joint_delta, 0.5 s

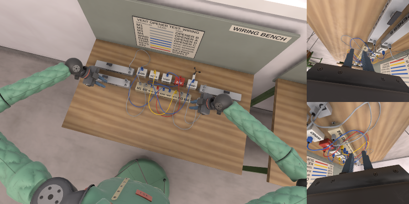R joints 64 63 -80 119 96 -54 -42, 640 -192 185, 1 59 -81, -100 1 0, 25. L joints 69 74 -86 113 111 -57 -64, 644 351 185, -1 -59 -81, 100 -1 0, 25. Torso joints 810. Base. Camera 304 -46 1265, 27 7 -96, 24 -97 0

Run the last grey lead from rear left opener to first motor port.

done
